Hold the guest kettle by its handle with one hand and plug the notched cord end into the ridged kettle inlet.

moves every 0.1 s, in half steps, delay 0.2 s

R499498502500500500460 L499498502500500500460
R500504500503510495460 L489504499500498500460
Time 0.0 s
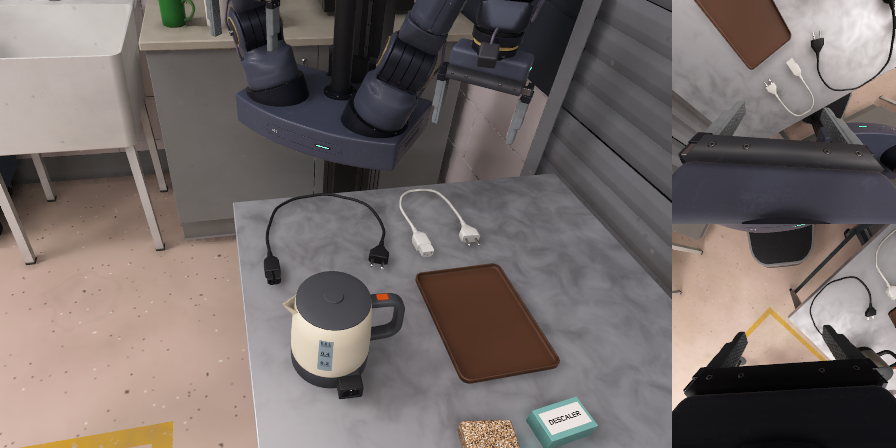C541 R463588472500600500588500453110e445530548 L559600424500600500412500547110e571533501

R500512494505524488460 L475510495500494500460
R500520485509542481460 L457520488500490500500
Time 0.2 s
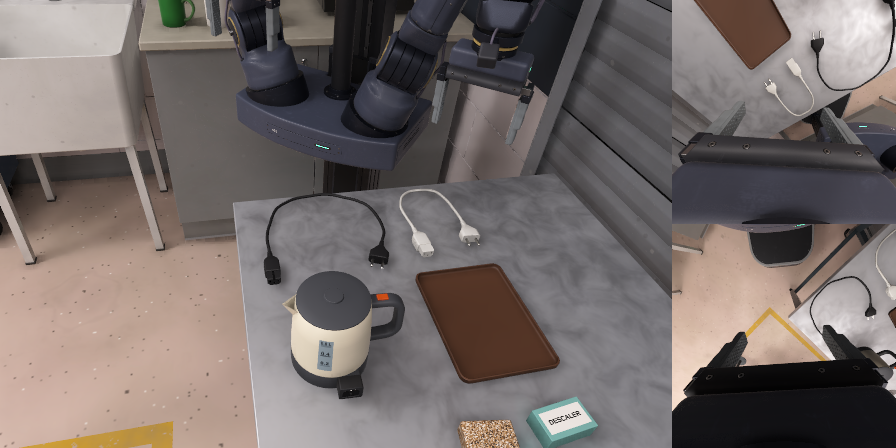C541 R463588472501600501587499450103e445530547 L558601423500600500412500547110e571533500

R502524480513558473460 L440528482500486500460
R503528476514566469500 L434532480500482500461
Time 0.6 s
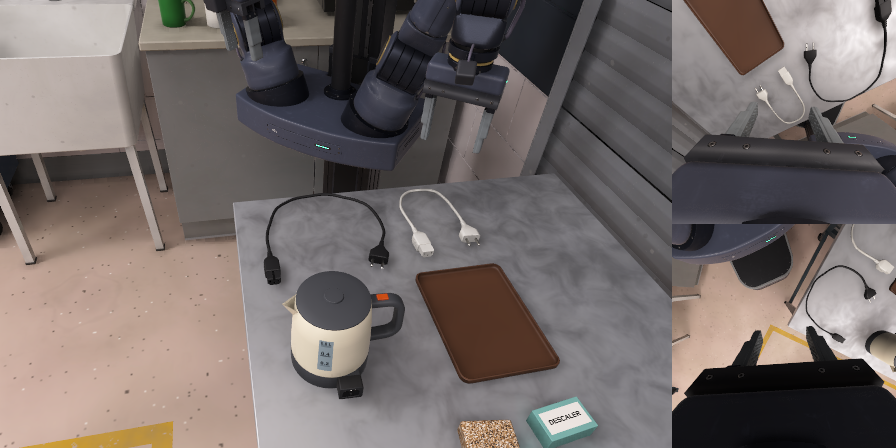C541 R464593467521598505560492420049e444531542 L547607419500600501407500538060e568534493

R500526473516566468500 L432532481500484500500
R500526471514566469500 L433532478500484500500
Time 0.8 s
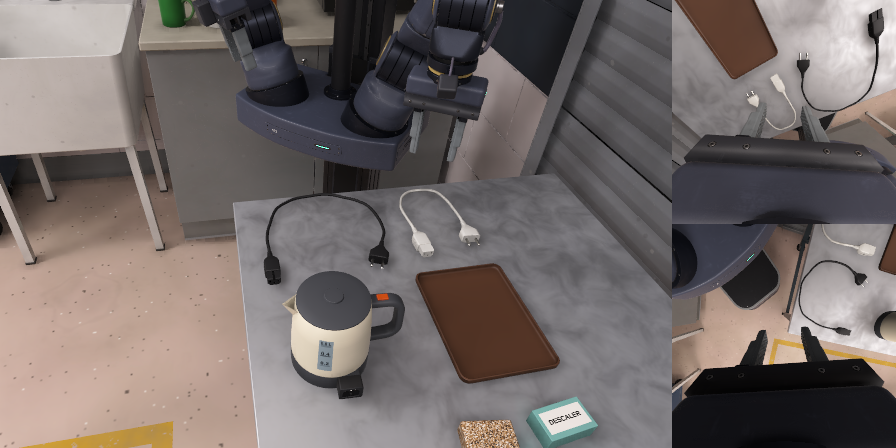C541 R464596464534594504537490408048e443532539 L540610417500600500405500532050e566535489

R502526470514566469500 L434532480498484501500
R502526470513568467500 L432534481498482501500
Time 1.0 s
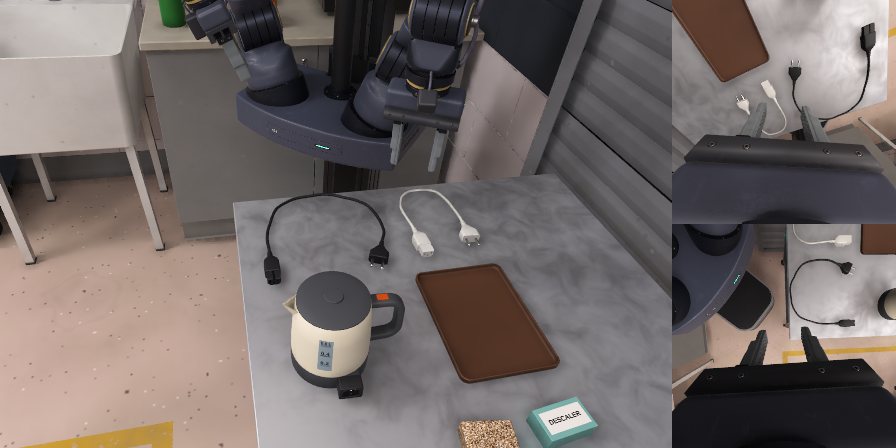C541 R464599460545589499512493401048e441533538 L533614414500600501403500526050e563536484

R499526469513566467500 L434534480500482500500
R497524468517564468500 L433532478500484500500
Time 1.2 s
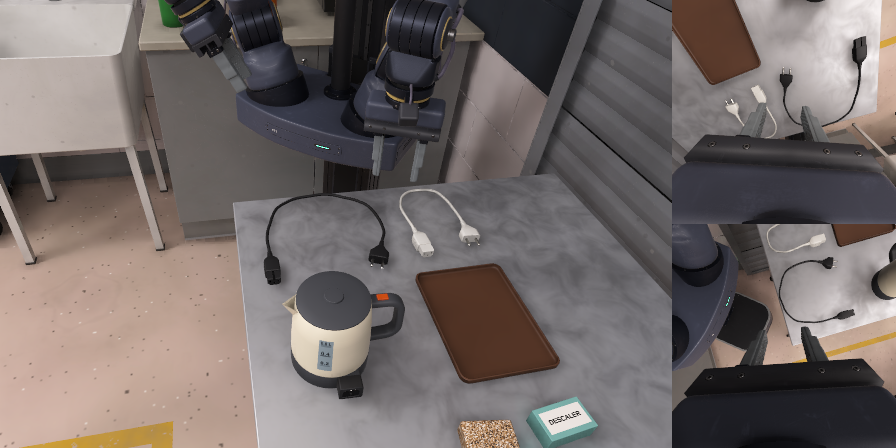C541 R465603456554583491486499401048e440534537 L525618412500600500402500519050e560538479

R497526468521562466500 L434532480498484501500
R499526469526558463500 L434532480498484501500
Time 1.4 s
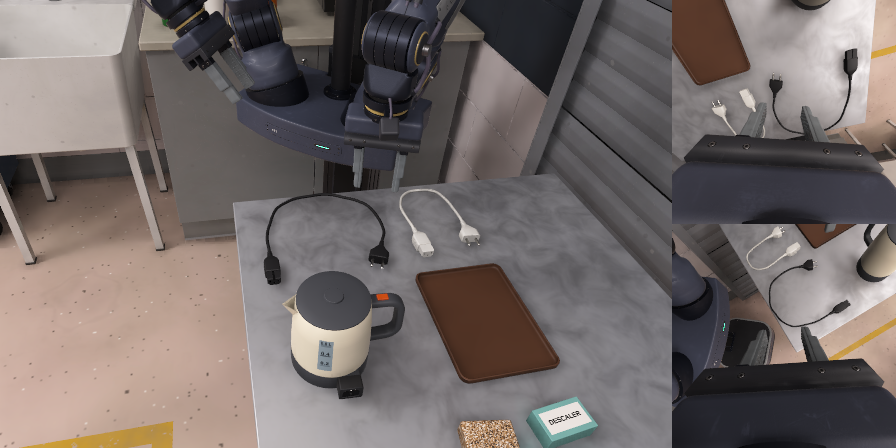C541 R464605453561577483463509408048e439534537 L518622409501600501401501513050e556540474

R500528471531552457500 L433532478499482502500
R498526471536544454500 L435532480501482502500
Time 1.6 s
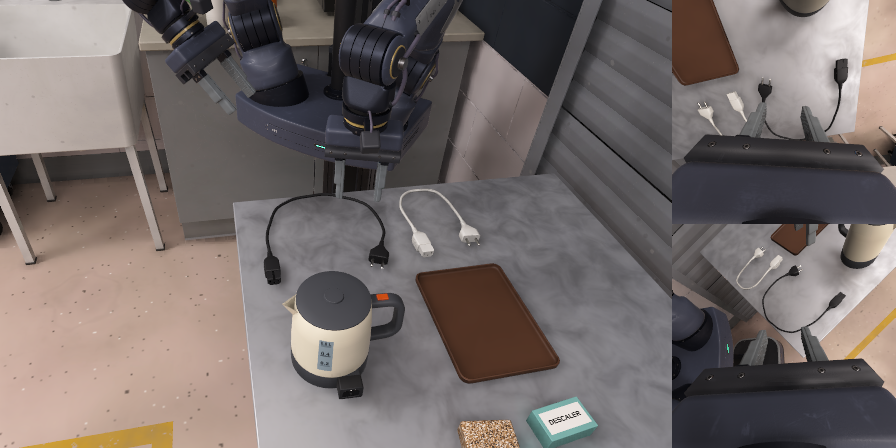C541 R464608449567570476446524420048e437536534 L511625407501600500400501507050e551542469

R500526473541538450500 L434534480500484500500
R500522473541534450500 L435534480498484501500
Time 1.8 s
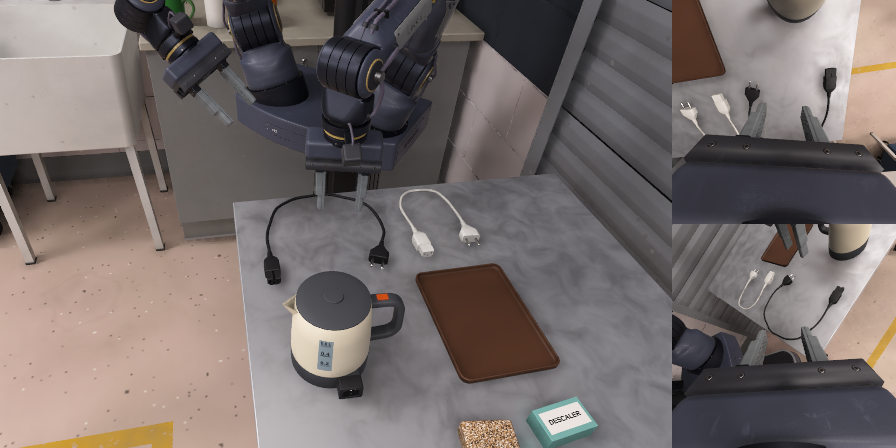C541 R464612446574562473439544434048e435538530 L503629404500600500400500500050e546545465

R498522473543532448500e479540444 L435536480498484501500
R498520473541530448500 L440538480498484501500
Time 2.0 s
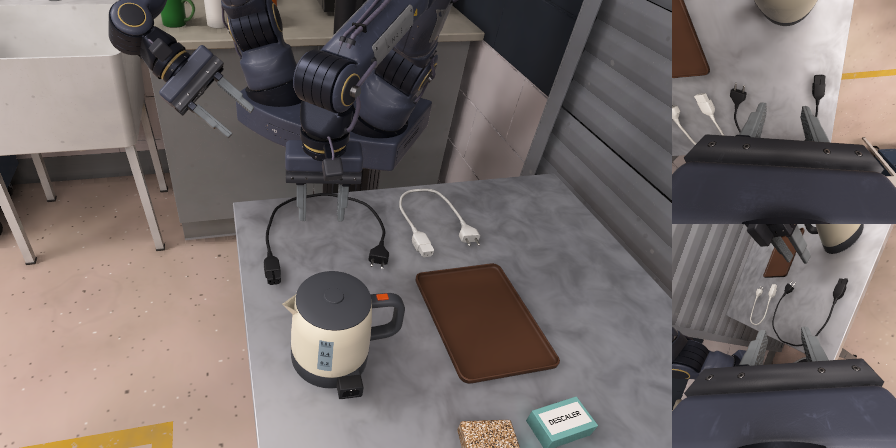C541 R464614442581551472442565451048e433542524 L496633402500600500400500494050e540548462

R498522471541532448500 L444546481500486500500
R495522470543532448500 L452546485500488500500
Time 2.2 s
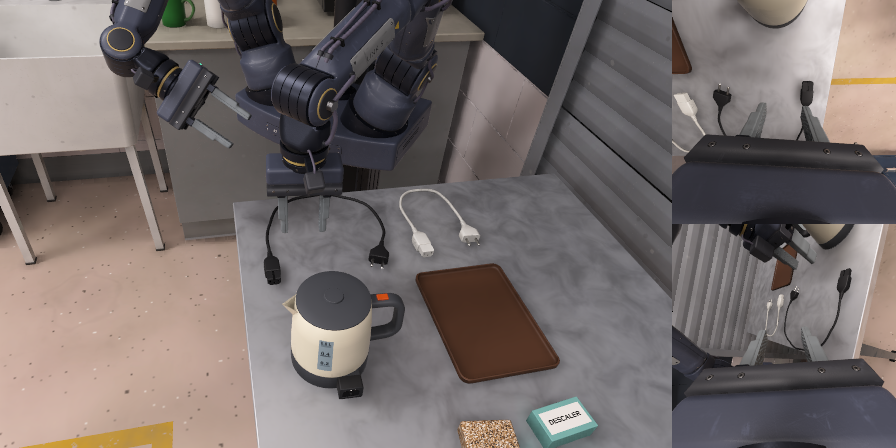C541 R464617439587540469452582469048e431546518 L490637399500600500401500488050e535552458

R495522470543532448500 L466540491498492501500
R495522470543532448500 L477532494498494501500
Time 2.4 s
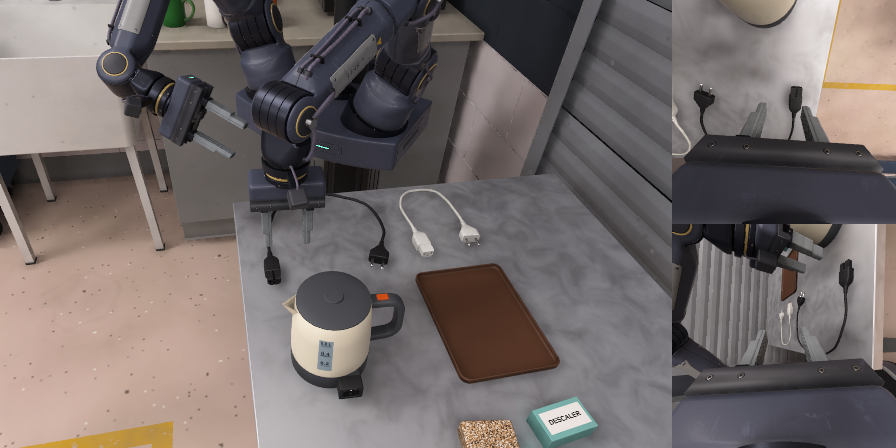C541 R463619436589528464466593489048e428551514 L484643397501600501401501483050e530556455

R493522471543532448500 L486524496
R493522471540528452500 L491516498500498500500
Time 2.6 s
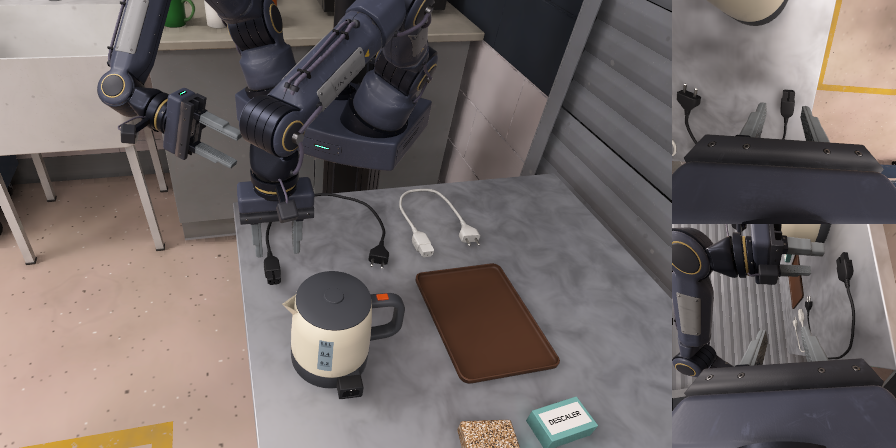C541 R463622432589517457485599507048e425556511 L481647397501600500402500481050e527559454

R495518476530522462500
R497514484523518472500e495522485
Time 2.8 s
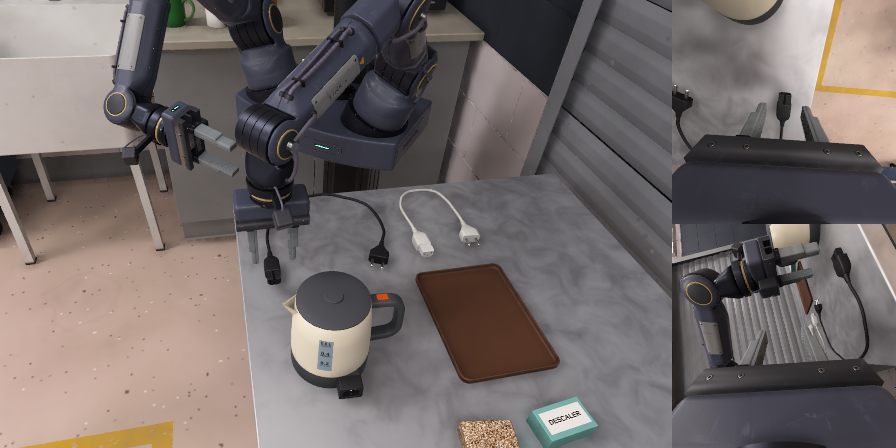C541 R462624429586508449505597524048e422560508 L480649396501600500402501480050e526560453

R497510489517514480500
R498504494509508489500
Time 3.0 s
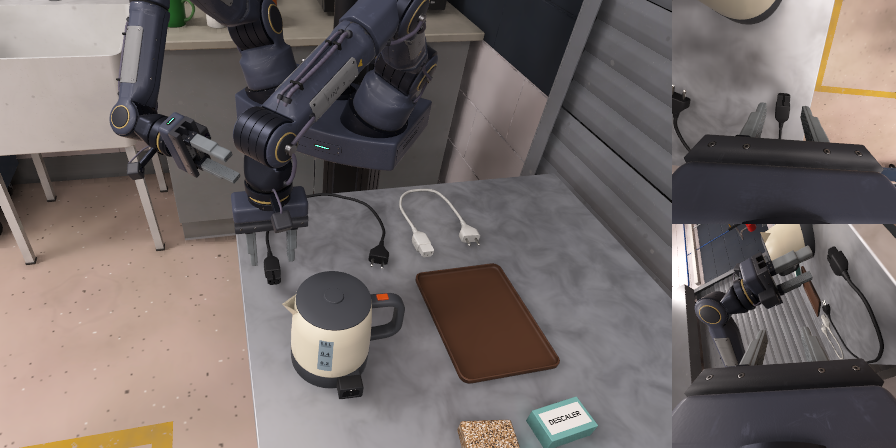C541 R461626426583503444518593532048e421562507 L480649396501600500402501480050e526560453

R498500499503504495500
hold
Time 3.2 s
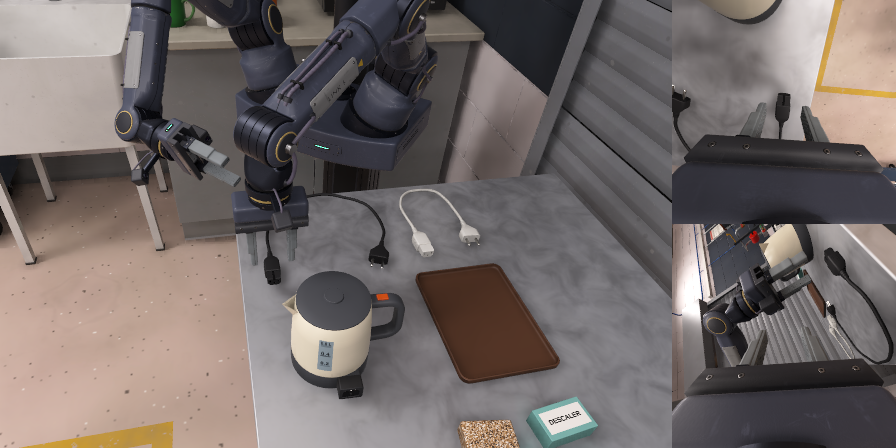C541 R461627425581501441524591535048e421563506 L480649396501600500402501480050e526560453

hold
hold
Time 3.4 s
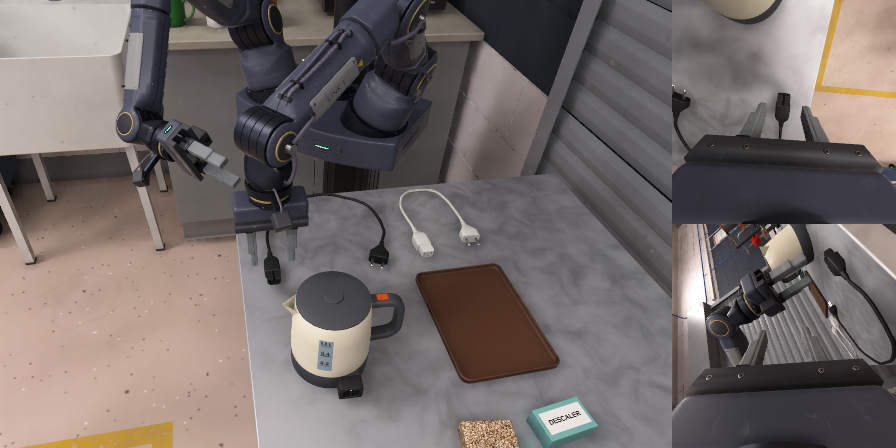C541 R461627425581501441525591535048e421563506 L480649396501600500402501480050e526560453

hold
hold
R501496504 L501496504
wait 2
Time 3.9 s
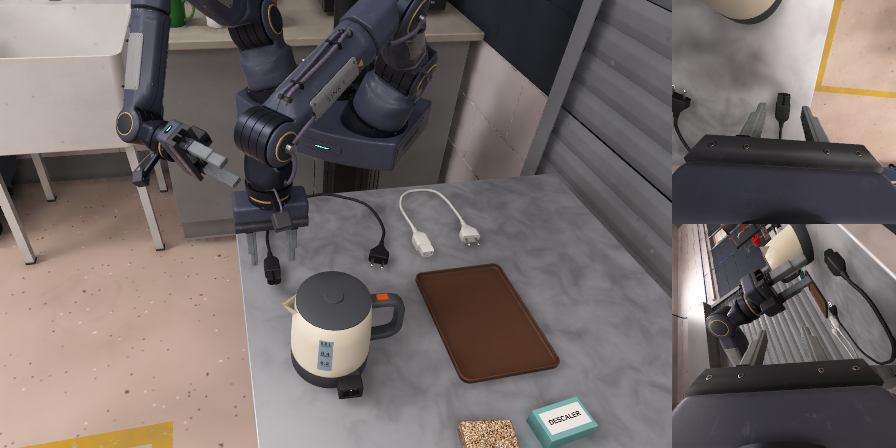C541 R461627425581501441524591535048e421563506 L480649396501600500402501480050e526560453

hold
L501514502501500502492
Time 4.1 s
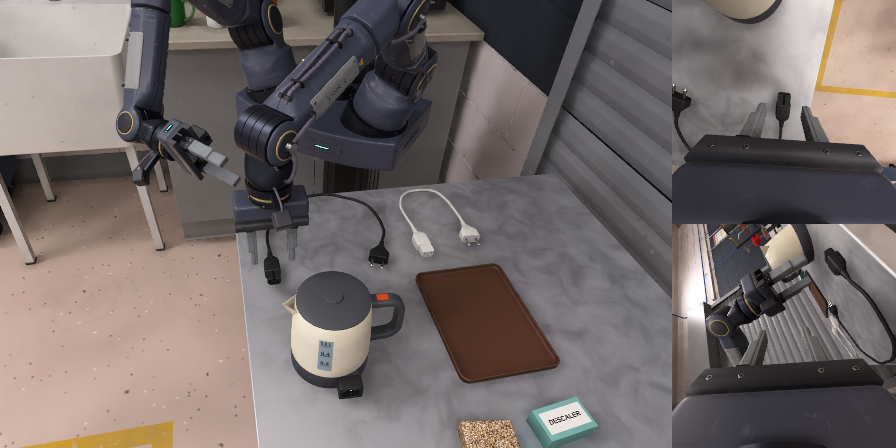C541 R461626426581501441524591535048e421563506 L480648396501600500402501480050e526560453

L501528502
L501544502
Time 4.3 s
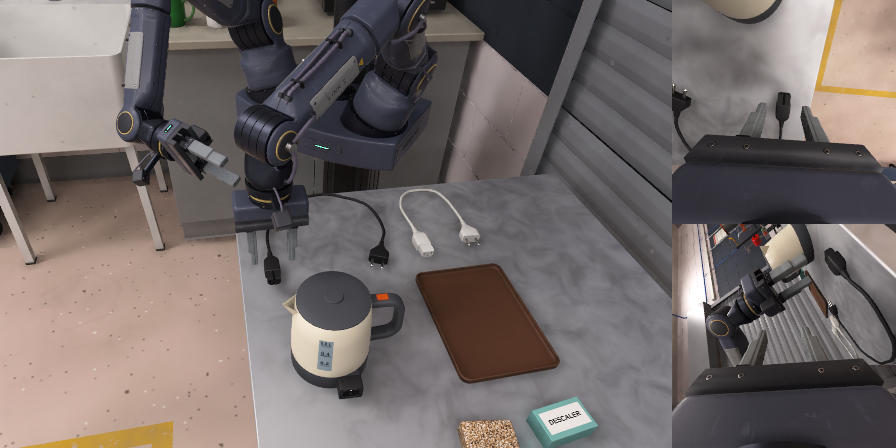C541 R461626426581501441524591535048e421563506 L480649396500600500402500480050e526560453

L501552502
L501546502
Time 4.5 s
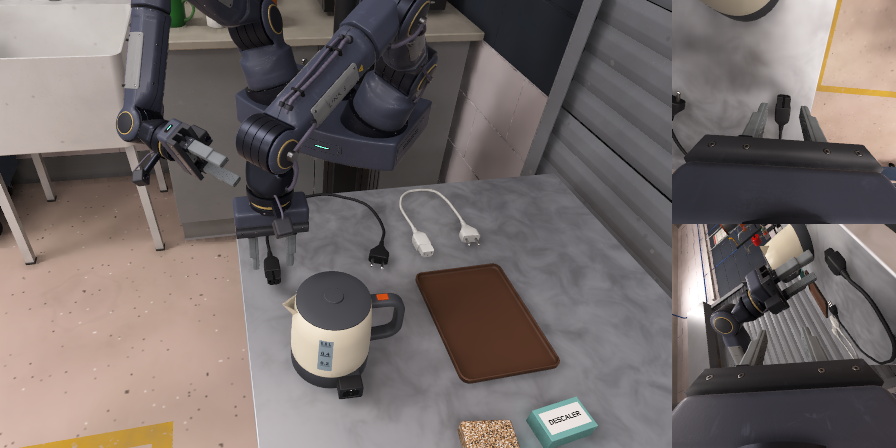C541 R461626426581501441524591535048e421563506 L480654396500600500402500480042e525562452

L501532502
L501516502
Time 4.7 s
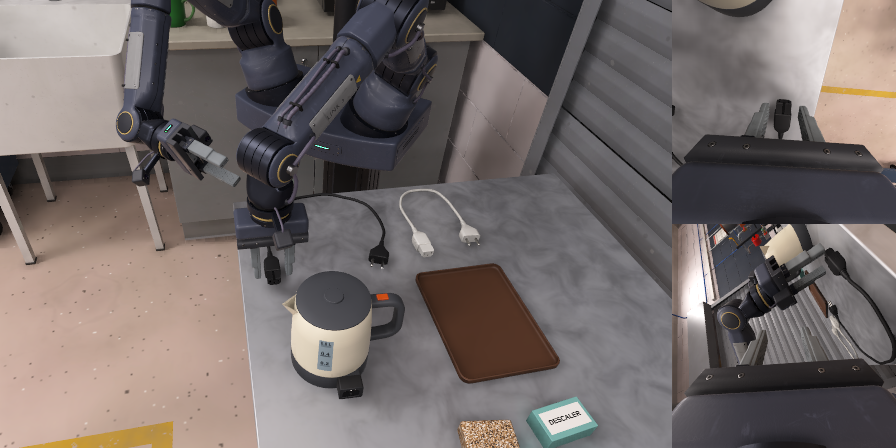C541 R461627426581501441524591535048e421563506 L480660396500600500402500480042e525565450

L501510502
hold
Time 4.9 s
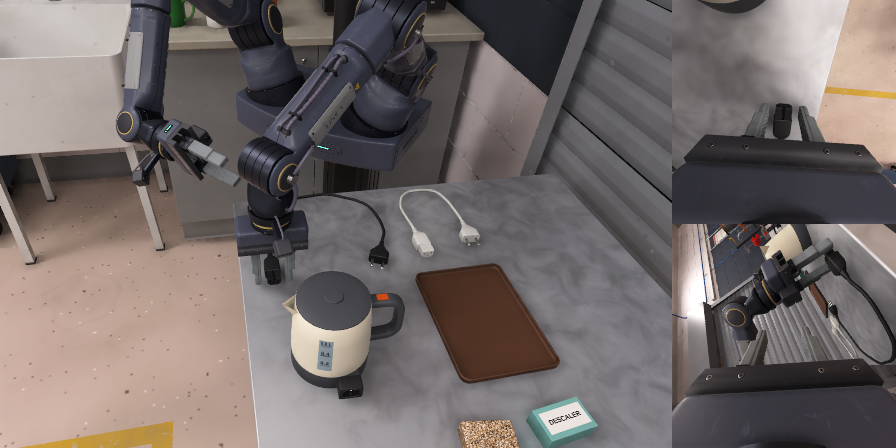C541 R461626426581501441524591535048e421563506 L480662396500600500402500480042e524565450

L501500502
L501498502500500500460
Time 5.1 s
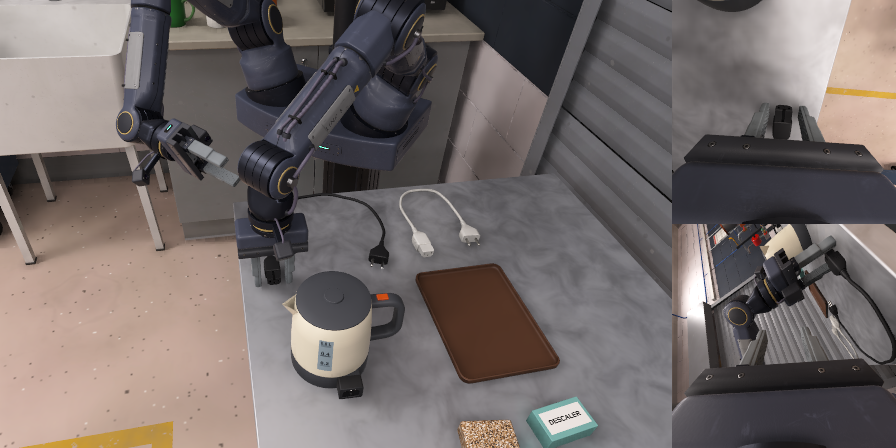C541 R461626426581501441524591535048e421563506 L480663396500600500402500480042e524566450

L501498502500500500460
L501498502500500500460
L501498502500500500461
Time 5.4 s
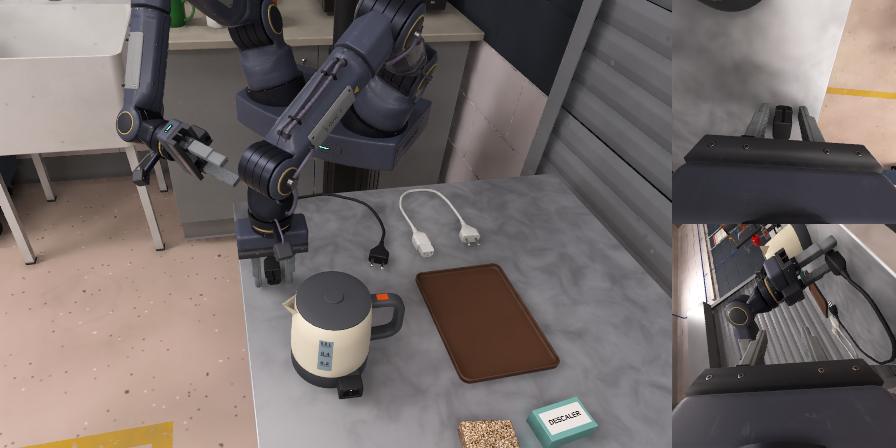C541 R461626426581501441524591535048e421563506 L480663396500600500402500480042e524566450

hold
hold
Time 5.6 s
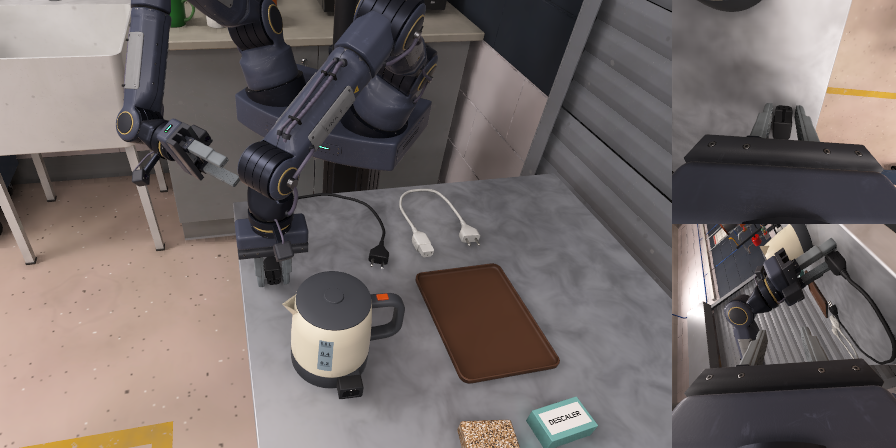C541 R461626426581501441524591535048e421563506 L480663396500600500402500480023e524566449

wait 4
L501482504499500504500
L499462504499498511500
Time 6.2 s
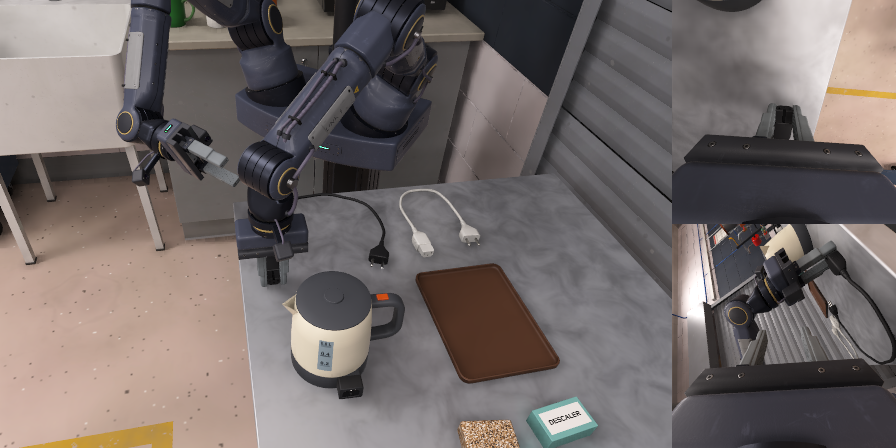C541 R461626426581501441524591535048e421563506 L480663396500600500402500480022e524566449

L497444509500496521500
L495436512501496531500
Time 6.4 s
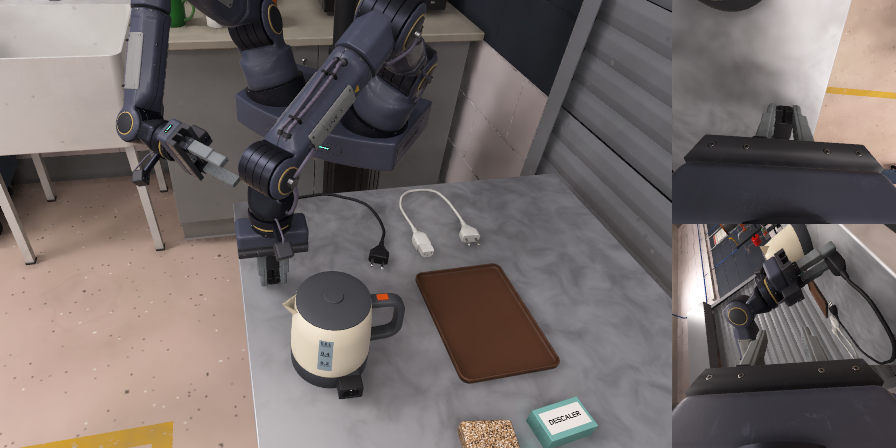C541 R461627425581501441524591535048e421563506 L480660396498600500402498480022e527563451

L496446514502494541500
L494462516502492548500
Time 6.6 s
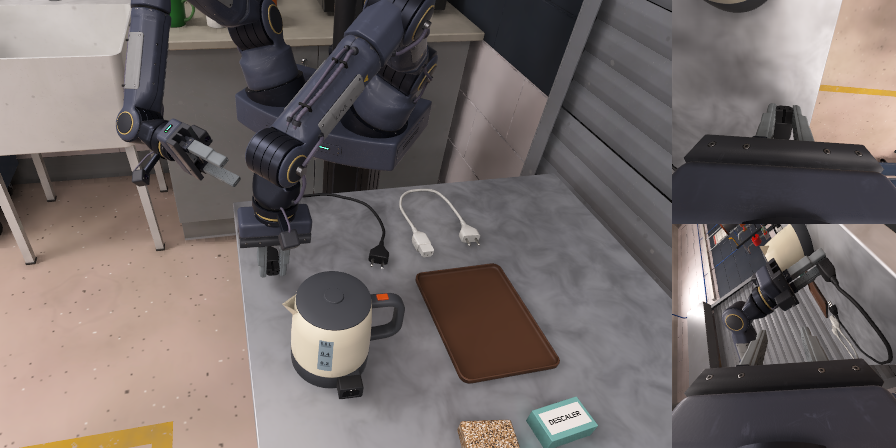C541 R461626426581501441524591535048e421563506 L480654397489599500403489478022e533559452

L493474517500492550500
L493476517500492550500
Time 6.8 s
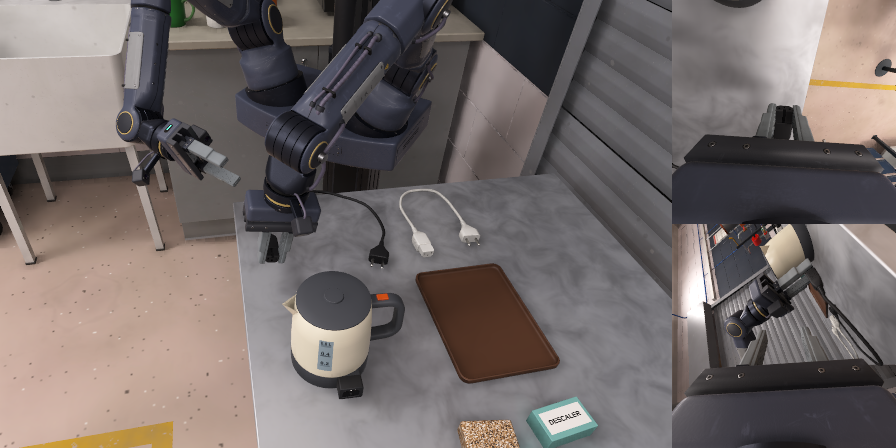C541 R461626426581501441524591535048e421563506 L479649399473596500407473476022e542556454

L493474517501492552500e595514497
L494474516500492550500
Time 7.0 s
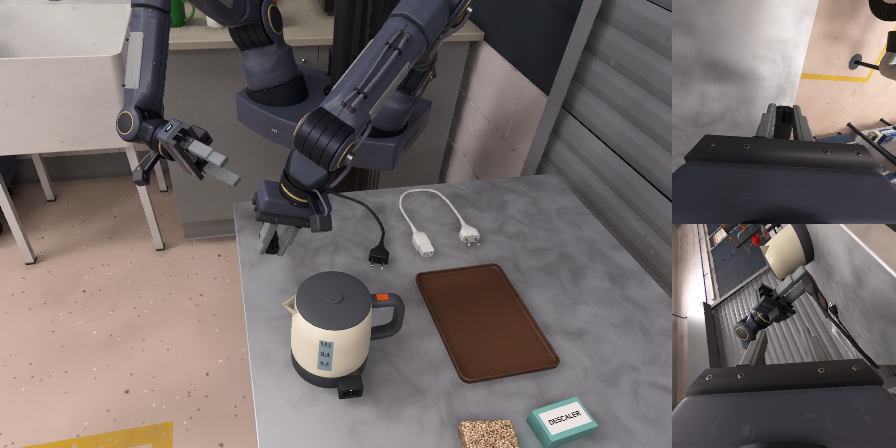C541 R461626426581501441524591535048e421563506 L478646401456590499414457473022e551556454

L496472516500492550500
R502500501 L495472518501492552500
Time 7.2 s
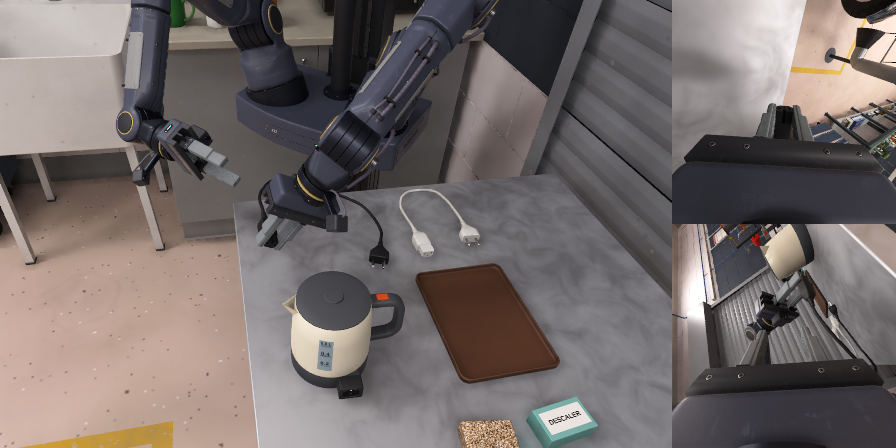C541 R461626426581501441524591535048e421563506 L477644402440580497424442471022e561558454

R513506494 L497472518503494551500
R525512484 L498472515502492549500
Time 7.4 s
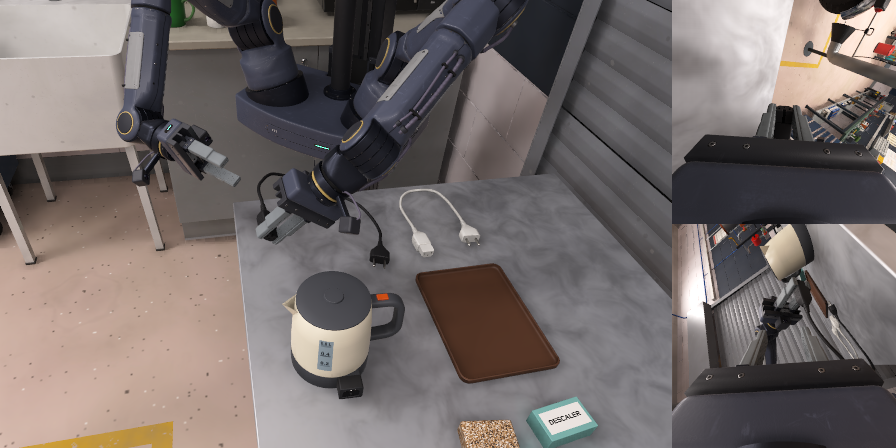C541 R461627426581501441524591535048e421563506 L477641404426567495437429469022e571562453

R530514481 L500474513500494542500
R530514481502500501500 L499478511500496534500
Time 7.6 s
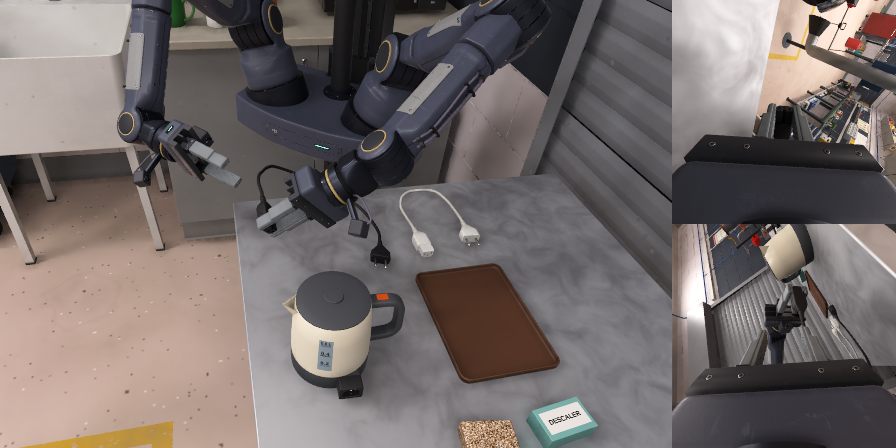C541 R463628424581501441524591535048e422564505 L477638405415552494452419466022e581570453

R525512484 L499484511499496525500
R518508490500500500500 L498488509501496518500
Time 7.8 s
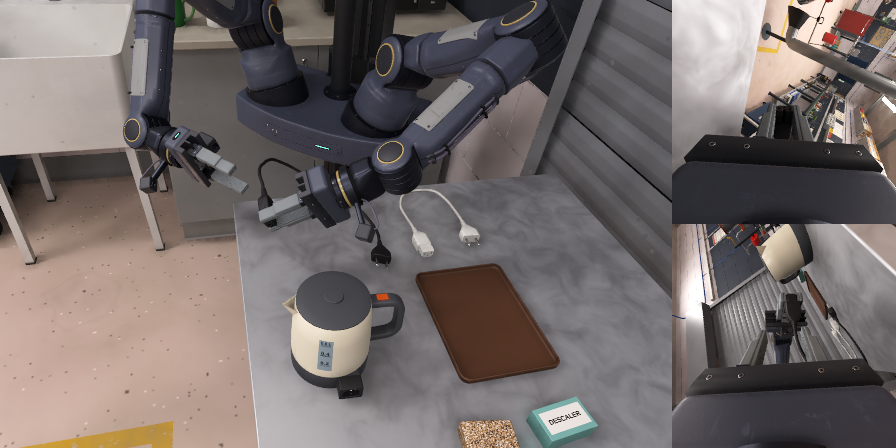C541 R466629422581501441524591535048e423566503 L477635406409540492465413466022e588577452

R508504498
hold
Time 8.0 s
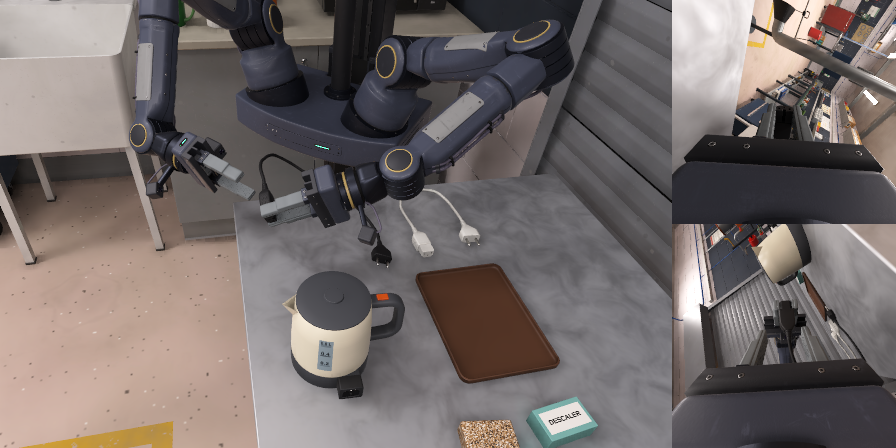C541 R469631420581502441524590536048e424567501 L477634407406532490473410465022e592582452

R499498502 L499498502
hold
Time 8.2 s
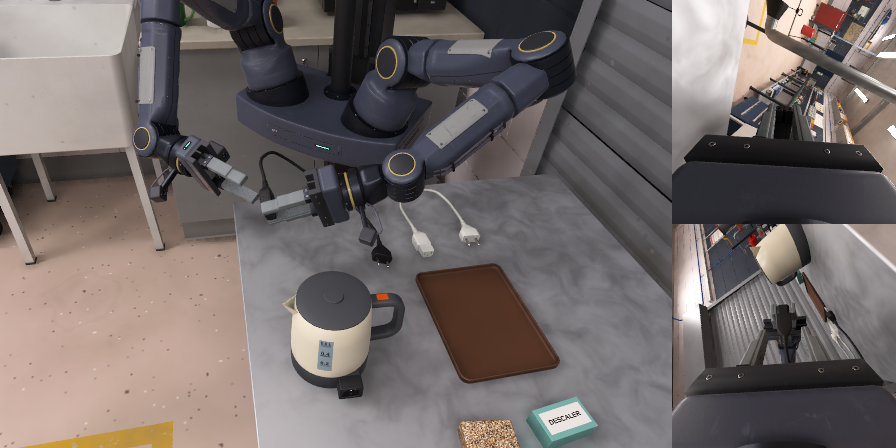C541 R469631419581502441524590535048e424567501 L477634407405529490476410464022e592583452

R502498499500500500495
R521498487499500498500
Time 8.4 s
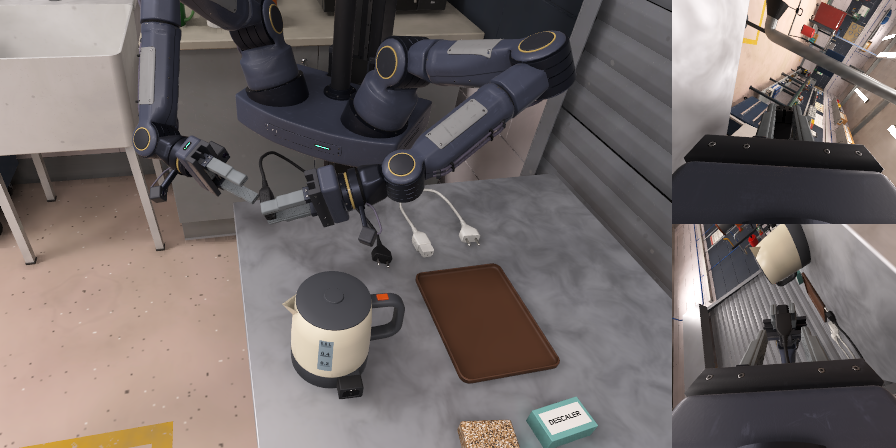C541 R469631419581502441524590536048e424567501 L477634407405529490476410464022e592583452

R540498473e525512480
R540498473 L501498502
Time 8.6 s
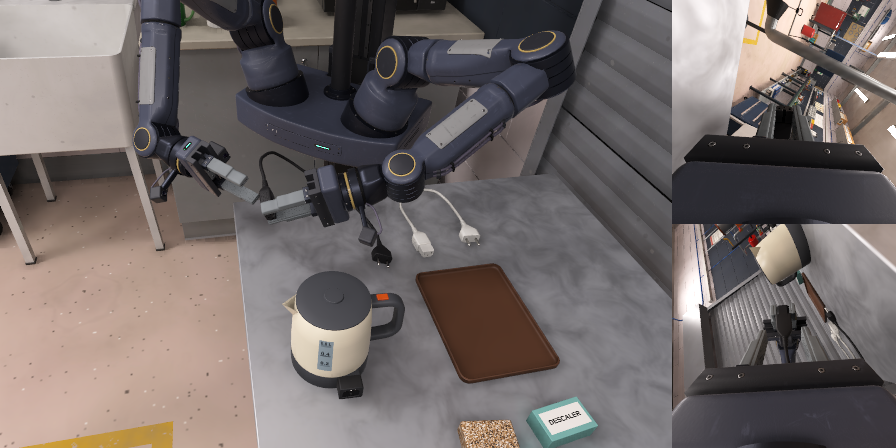C541 R471631418581501441524590535046e425568500 L476634407405530490476410465022e592583452

R528498483498502499500
R516498491
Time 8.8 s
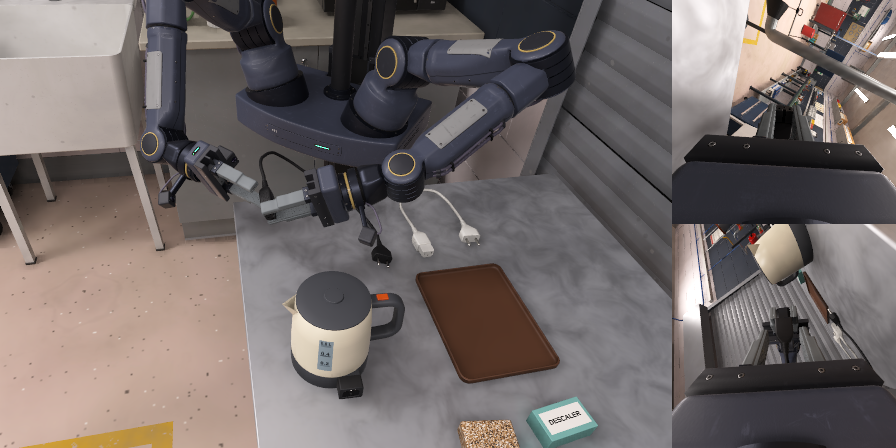C541 R476631415581501441524590536043e428569498 L477634407405530490476410464022e592583452

R509498495
R504498499
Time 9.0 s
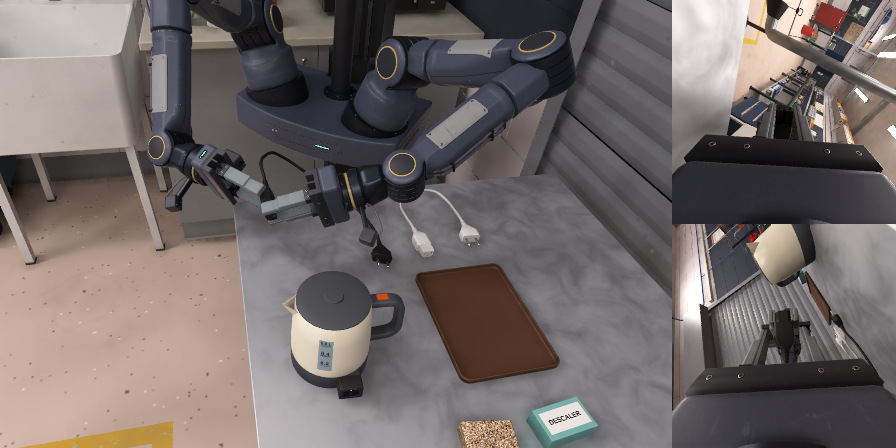C541 R478631413580500441526590534043e429570497 L477634407405530490476410464022e592583452

hold
hold
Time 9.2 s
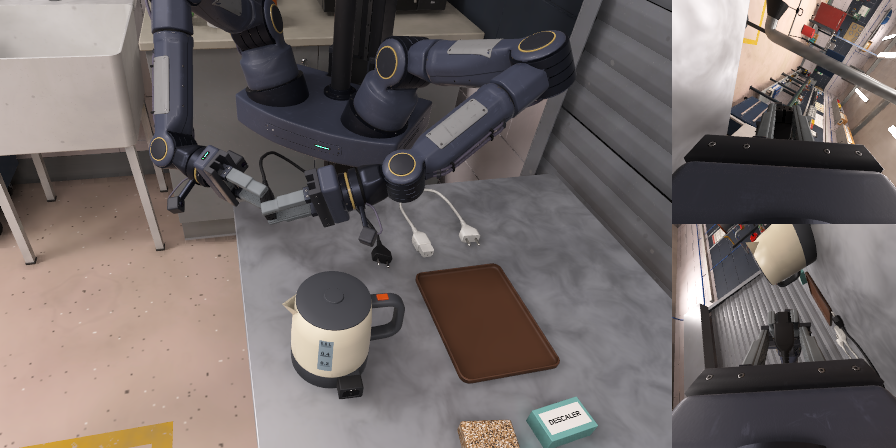C541 R478631413580500441526590534043e429570497 L477634407405530490476410464022e592583452

R499498502500500500460
R499498502500500500460
R499498502500500500460
hold
